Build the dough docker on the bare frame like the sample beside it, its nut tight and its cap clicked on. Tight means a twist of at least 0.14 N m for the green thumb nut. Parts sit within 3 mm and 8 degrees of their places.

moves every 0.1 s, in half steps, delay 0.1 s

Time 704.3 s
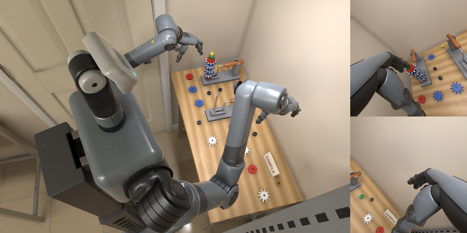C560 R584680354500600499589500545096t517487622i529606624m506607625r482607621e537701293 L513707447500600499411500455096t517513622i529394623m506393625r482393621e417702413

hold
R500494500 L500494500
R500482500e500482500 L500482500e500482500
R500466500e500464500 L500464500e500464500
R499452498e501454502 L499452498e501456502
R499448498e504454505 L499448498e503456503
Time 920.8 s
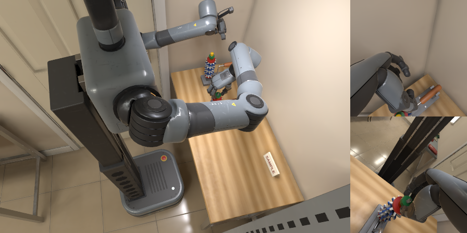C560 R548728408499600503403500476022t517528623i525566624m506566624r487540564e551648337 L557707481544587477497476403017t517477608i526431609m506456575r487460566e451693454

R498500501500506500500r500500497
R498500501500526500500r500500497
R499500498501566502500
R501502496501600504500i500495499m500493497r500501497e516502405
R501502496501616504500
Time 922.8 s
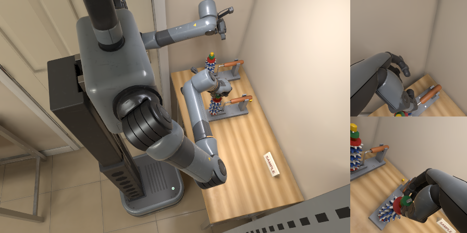C560 R547728408499600504594500534022t516528623i525566624m506567624r487542557e525685304 L557707481544587477497476403017t517477608i526431609m506456575r487460566e451693454

R499496498497480499500t500499500i500501500m500501500e517486488
R501500496499424496500t500499500i500502500m500502500
R501502496501392496500t500498500i500502500m500502499
R499502496501382497500t500498500i500502500m500503500e572410435
R499498498501384497500i500502500m500502500
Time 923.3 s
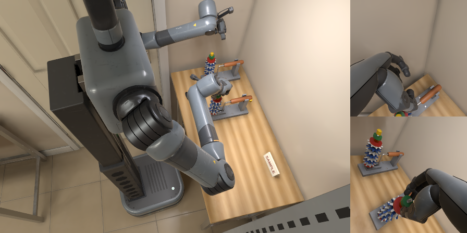C560 R547728407500600503567498575027t516526623i526569625m506569625r487542557e530680299 L557707480544587477497476403017t517477608i526431609m506456575r487460566e451693454

R500498500501392497500
R501500502501400497500
R504498501501416497500i500499500
R506498498502428499500t500499500r500499502
R506500498499434498500t501498500i500500499r500499505e536424556
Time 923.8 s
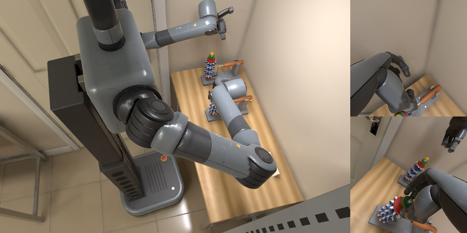C560 R547728407500600503488497599030t516524623i526571625m506571625r487542557e550651298 L557707481544587477497476403017t517477608i526431609m506456575r487460566e451693454

R504498501499432498500i500501500r500498506
R501498502499426498500r500499506e497530539
R499496503501420497500e487560538
R498500501500412500500
R501498502499396498500r500500502
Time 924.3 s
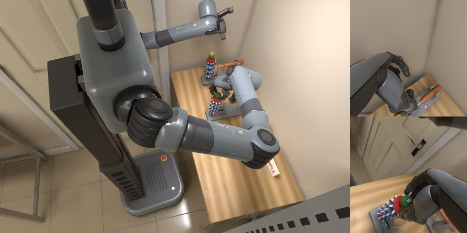C560 R548728407500600503429498570032t516522623i526571625m506571625r487540564e553648310 L557707481544587477497476403017t517477608i526431609m506456575r487460566e451693454

R499498503501384496500
R497498505501380496500e486492616
R497500505499408496500
R499498503497456499500
R501500496497488499500
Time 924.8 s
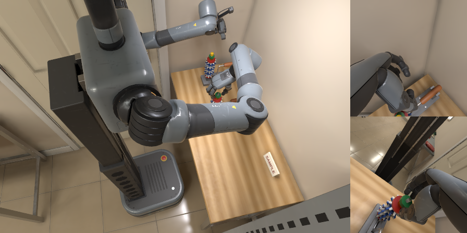C560 R547728408499600504403500478032t517523623i526571625m506571625r487540566e551650335 L557707481544587477497476403017t517477608i526431609m506456575r487460566e451693454

R503498495
hold
hold
Rt500502500i500497500m500497500
R497498503t500505500i500495500m500495500
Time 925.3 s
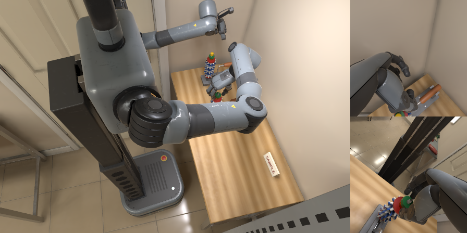C560 R548728408499600503403500476032t517523623i526571625m506571625r487540566e550650337 L557707480544587477497476403017t517477608i526431609m506456575r487460566e451693454

R498500501m500495500
Rt500504500i500495500m500495500
R501502497500506500500t500502500i500499500m500499500
R499500498500518500500t501507499i500497499m500498499r500501498
R499500498501558502500t502511497i500495498m500496498r500500497
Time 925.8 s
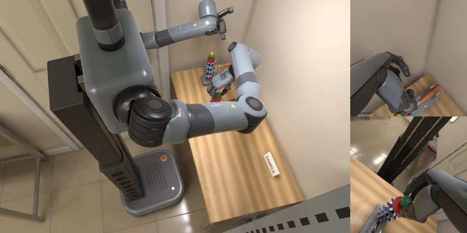C560 R547728408500600503402500479024t516526624i525567625m506566625r487540566e550650337 L557707480544587477497476403017t517477608i526431609m506456575r487460566e451693454

R499502498499596504500t502512497e516504411
R501500496499614504500i500495499m500495498r500500497
R500500494499616504500t502512497i499494499r500500497
R499500496501604504500t502513497i499492498m500493498r500500497e502488407
R497500499501588504500r500500497
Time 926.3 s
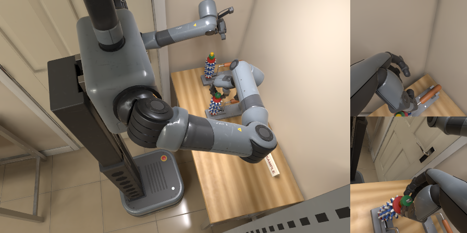C560 R548728408500600502418499557022t516528623i525567625m506565624r487540562e553650315 L557707480544587477497476403017t517477608i526431609m506456575r487460566e451693454

R497500499501582502500
R497500499501578502500r500501497
R495500497501574504500
R495498497501574504500e455576451
R494498500501584502500r500501499
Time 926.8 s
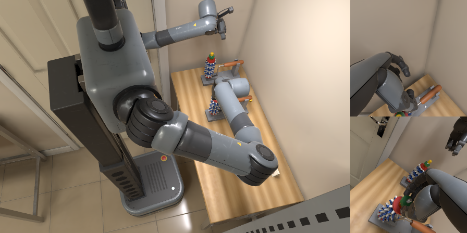C560 R548728407499600502487498599021t516528623i525566624m506565625r487541557e551650299 L557707481544587477497476403017t517477608i526431609m506456575r487460566e451693454

R496498499501596502500
R496498501501606502500
R496498501501614502500e420602532
R498498501499618503500
R501498502499618503500t503512497r500501500e432576582
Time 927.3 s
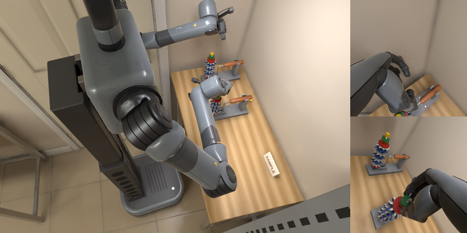C560 R547728407498600503573499568021t516528623i525566624m506565625r487542557e531679297 L557707480544587477497476403017t517477608i526431609m506456575r487460566e451693454

R499496503498588501500t501506499i500496499m500497499
R498494501499534498500t499500500i500501500m500501500r500499500
R499496498499474498500t499499500r500499500
R499498496501420496500t500499500i500502500m500502500e547454437
R499500496501390496500t500498500i500501500m500502500
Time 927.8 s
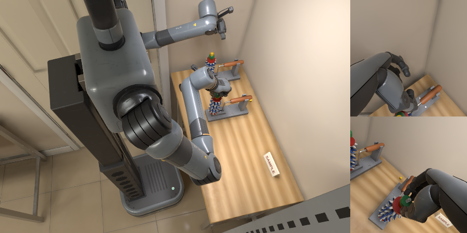C560 R547728408499600503591500542025t516526624i526569625m506566625r487542557e522688307 L557707481544587477497476403017t517477608i526431609m506456575r487460566e451693454

R501502496501382497500t500497500i500502500m500504500
R499500498501384497500t500497500i500502500e580398460
R500500500501392497500
R501500502501402497500
R503498501502416499500i500499500
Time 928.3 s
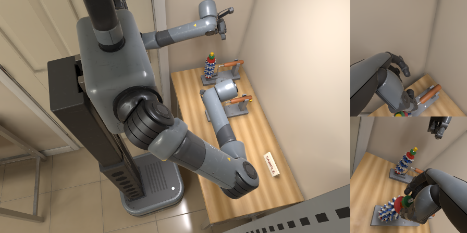C560 R547729407500600502509498600031t516523624i526572625m506570625r487542557e542664294 L557707480544587477497476403017t517477608i526431609m506456575r487460566e451693454

R504498499502426499500t500499500m500501500r500500501
R506500498499428498500r500499505e534434554
R504500499499426498500t501499500r500499505e514484550
R499498503499420498500r500499506e498526547
R497498503499414498500r500500505
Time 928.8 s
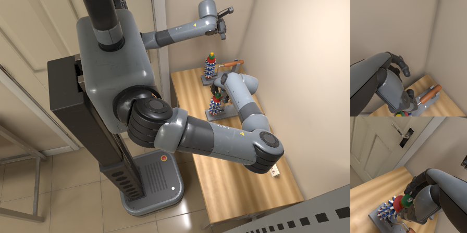C560 R548729407500600503441498581032t516522624i526571625m506571625r487541561e554645306 L557707480544587477497476403017t517477608i526431609m506456575r487460566e451693454

R498500501499402498500r500500504
R499498503499388498500
R499498504499382498500
R497498505499388498500r500500501e483490606
R497498503499430498500
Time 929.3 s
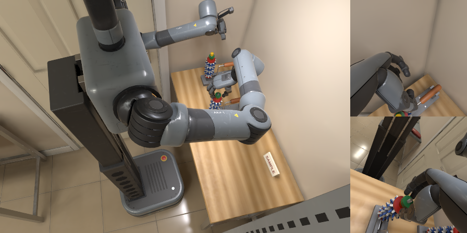C560 R548728407500600504400499506032t517522624i526571625m506571625r487540566e552651329 L557707480544587477497476403017t517477608i526431609m506456575r487460566e451693454

hold
hold
hold
R501500497
hold
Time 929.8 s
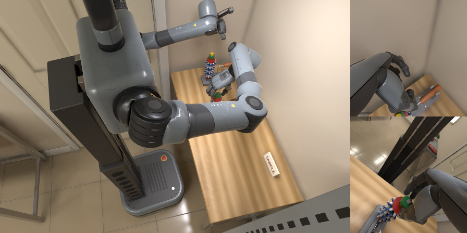C560 R547728408499600503403500476032t517522624i526571625m506571625r487540567e550649337 L557707480544587477497476403017t517477608i526431609m506456575r487460566e451693454

Rt500505500i500495500m500494500
R500498500
Rt500505500i499495500m500494500
R501502497t500501500i500499500m500499500
R501502497500502500500t501505499i500497499m500498499r500500499
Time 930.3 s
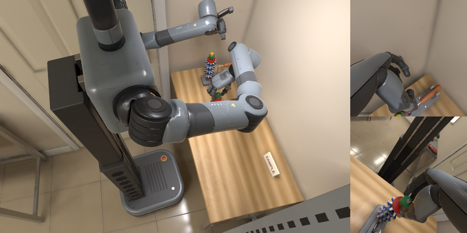C560 R548728408499600503403500476024t516525624i525567625m506566625r487540567e551649337 L557707481544587477497476403017t517477608i526431609m506456575r487460566e451693454

R500500500500508500500t501509498i500495499m500497498r500500497
R500500500500536500500t501510498m500496498
R499500498499578503500t501511497i499494498m500495498r500500497e513506429
R501500496499608504500t502511497i499493498m500494498r500500497
R501500496501618504500t502512497m500493498r500500497e511496388
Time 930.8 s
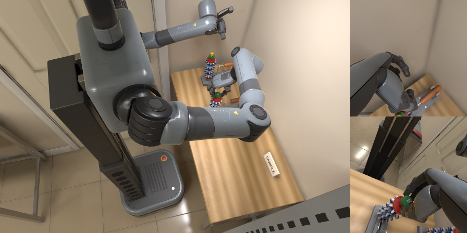C560 R548728408500600503400500505022t516527623i525566625m506565624r487541564e552650329 L557707481544587477497476403017t517477608i526431609m506456575r487460566e451693454

R501498496501610504500t503513497i499492498r500500497
R499500498501596504500r500500497
R500500500501586502500m500492497
R499500498501580502500r500501498
R499498496501574504500
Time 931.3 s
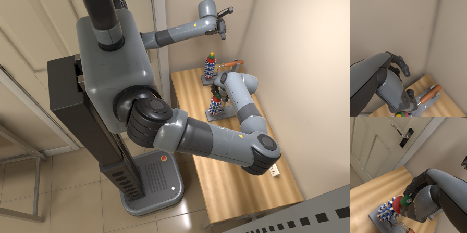C560 R548728408500600502454498589021t517528623i525566625m506565624r487541559e553648306 L557707481544587477497476403017t517477608i526431609m506456575r487460566e451693454

R497498497501570504500
R496500499501574504500t501513497m500493498r500501498
R496498499501588502500
R496498499501600502500
R496498499501610502500
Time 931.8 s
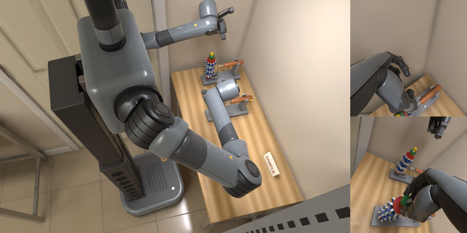C560 R548729407499600502527498596021t516528623i525566625m506565625r486542556e543663294 L557707480544587477497476403017t517477608i526431609m506456575r487460566e451693454

R496498501499616503500e421600542
R498498501499620503500
R498498501498612501500t502510498i499493499m500494498e436566583
R498496501498568501500t501503499i500498499m500498499
R497494499499512498500t499500500i500501500m500501500
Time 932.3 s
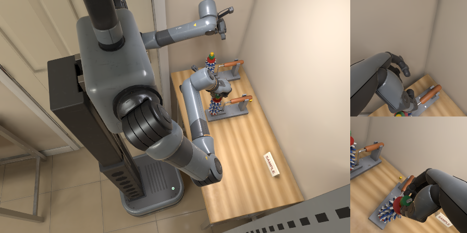C560 R547729408499600504596500528022t516528624i525566625m506565625r486542556e523688306 L557707481544587477497476403017t517477608i526431609m506456575r487460566e451693454

R499496498499450496500t500499500i500502500m500502500
R501500496501404496500t500499500i500502500m500502500e557444428
R500502494501384497500t500498500i500502500m500503500
R499500496501380497500t500496500i500503500m500504500
R500498500501390497500
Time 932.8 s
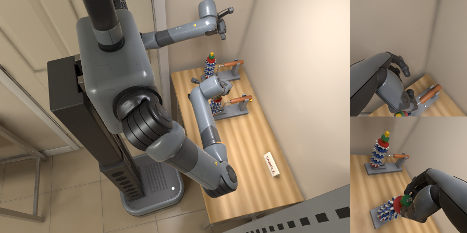C560 R547729407500600502557498582028t516526624i526571625m506569625r486542556e531678297 L557707480544587477497476403017t517477608i526431609m506456575r487460566e451693454

R501500502501398497500m500502500
R501500502502408499500
R504498501502420499500i500499500r500499504
R506498498501430497500r500499505
R506498498499430498500r500500507
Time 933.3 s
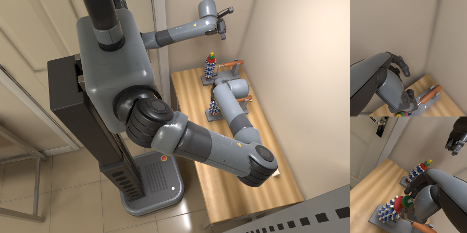C560 R547729407500600503481497598033t516523624i526573625m506572625r487542557e550650299 L557707481544587477497476403017t517477608i526431609m506456575r487460566e451693454

R503498501499424498500m500500499r500499506e509496549
R497496505499418498500i500499499r500499505e495538550
R496500501500412500500
R498500501499398498500
R499500503499386496500e493506611
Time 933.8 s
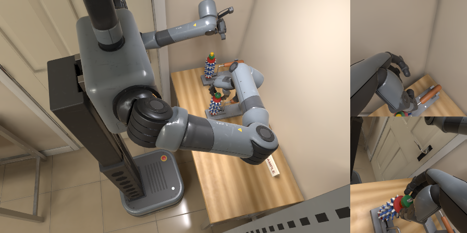C560 R548729407500600503415498553032t516523624i526571624m506572624r487540566e553649313 L557707480544587477497476403017t517477608i526431609m506456575r487460566e451693454

R499498504499380496500
R497498505499398498500e483492600
R497498503499444498500
R499498498r500500501
hold
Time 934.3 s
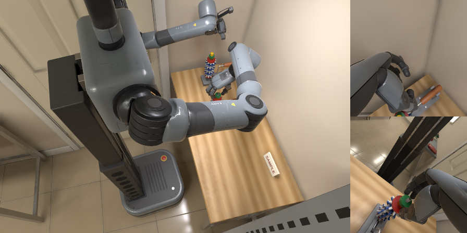C560 R547728409499600504403500476032t516523624i526571624m506572624r487540566e551649337 L557707481544587477497476403017t517477608i526431609m506456575r487460566e451693454

hold
hold
Rt501502500m500499500
Rt501505500i500496500m500496500
R498500501
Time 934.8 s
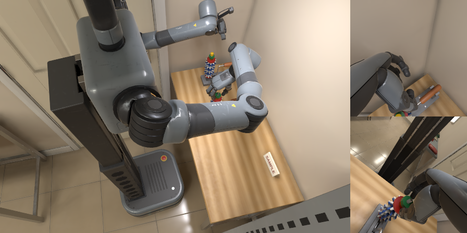C560 R548728408499600503403500476031t517523624i526571624m506571624r487540567e551649337 L557707481544587477497476403017t517477608i526431609m506456575r487460566e451693454

Rt500505500i500496500m500496500
Rt500499500i500499500m500496500
Ri500501500m500496500
Rt501505499i500499500m500499500r500500499
R498500501t501510498i500496500m500498499r500500497
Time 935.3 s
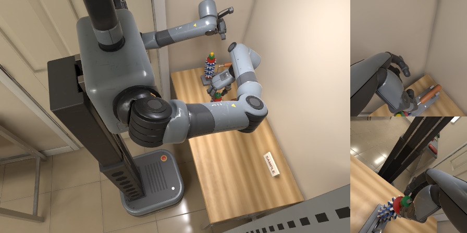C560 R548728408499600503403500476025t517525624i525568624m506566625r487540567e551649337 L557707480544587477497476403017t517477608i526431609m506456575r487460566e451693454

Rt501508498i500497499m500499499
Rt500507498i500497499m500498498r500500497
R499502498t500508498i500497499m500497499r500500497
R499502498500504500500t501510498i500496499m500496499r500500497
R498498501500512500500r500500497
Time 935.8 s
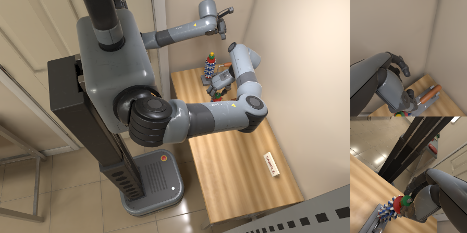C560 R548729408499600503403500477023t516527623i525567624m506566624r487540562e551649337 L557707481544587477497476403017t517477608i526431609m506456575r487460566e451693454

R498500501499548503500t502511498i500495499r500500497
R499500498499590503500t501509498i500496499e516504419
R503500495499612504500t502510497i500495499m500495498r500501497
R500500494501618504500t502512497i500494499e509494388
R499500496501606504500t502513497m500494498
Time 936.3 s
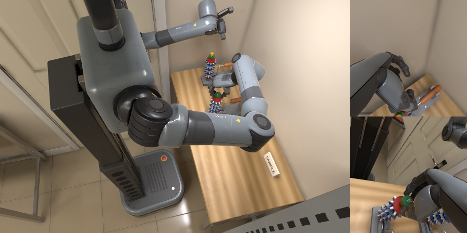C560 R548729408500600502410499543022t516528623i525567624m506566624r487541558e553650322 L557707481544587477497476403017t517477608i526431609m506456575r487460566e451693454

R497500499501590504500r500501499
R497500499501582502500i499493498
R497500499501576502500r500501499
R497500499501572504500
R496500499501572504500
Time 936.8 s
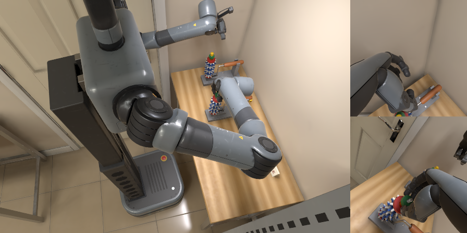C560 R548729407500600502469498595021t516528623i525567624m506566624r486542556e553647303 L557707481544587477497476403017t517477608i526431609m506456575r487460566e451693454

R496500499501578504500
R496498499501590502500
R496498501501602502500
R496498501501612502500
R498498501499618503500e423598547
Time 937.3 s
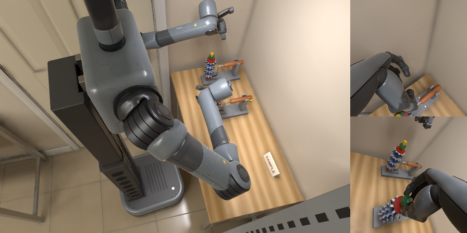C560 R547729407498600503549499587021t516529623i525567624m506566624r486543556e538670294 L557707480544587477497476403017t517477608i526431609m506456575r487460566e451693454

R501498502499620503500
R501498502498604501500t502508498i500495499m500496498
R500496500499556498500t500502500i500499500m500499500e471528547
R499496498499500498500t499500500i500501500m500501500
R501498497499440496500t500499500i500501500m500502500
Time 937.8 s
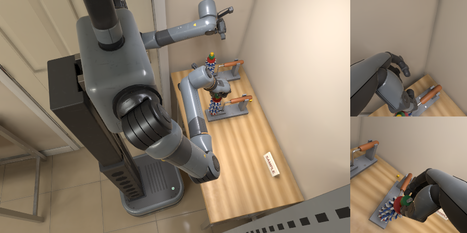C560 R547729408499600503596500527023t516528624i525568625m506567624r486543556e521689308 L557707481544587477497476403017t517477608i526431609m506456575r487460566e451693454

R501500496501402496500t500498500i500502500m500502500e557440428
R501500496501386497500t500497500i500502500m500503500
R499500498501386497500i500502500
R500498500503390497500
R499500503501398497500
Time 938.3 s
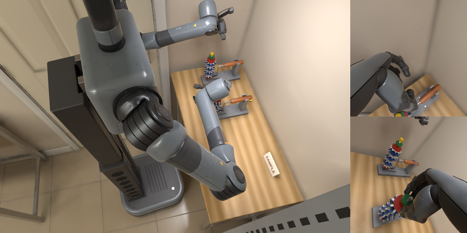C560 R547729407500600502537498593030t516525624i526572625m506571624r486543556e536673294 L557707480544587477497477403017t517477608i526431609m506456575r487460566e451693454

R503498501502410499500i500499500
R504498499502424499500i500498500
R506498498499432498500t500498500r500499504
R504500499499432498500r500497506
R503498501499430498500r500497507e508500544
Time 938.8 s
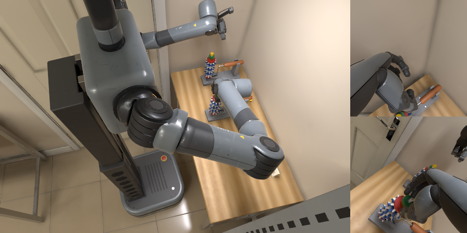C560 R547729407500600503468497595030t516524624i526571625m506571624r487542557e553645303 L557707480544587477497476403017t517477608i526431609m506456575r487460566e451693454

R499498504500426500500i500501500r500499506
R499498503500416500500
R499498503501402497500
R499500503501390496500r500500501
R499498503499384496500r500500501
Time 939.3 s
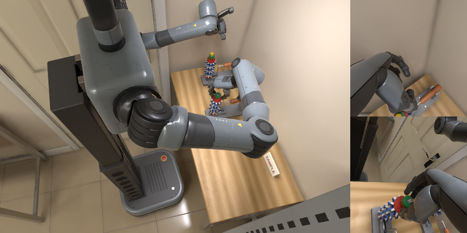C560 R548729407500600504407498537032t516523624i526571625m506571624r487540565e553649318 L557707480544587478497476403017t517477608i526431609m506456575r487460566e451693454

R499498503499406496500r500500501e485494593
R499498503497450499500
R499498498497486499500
R501500496
hold
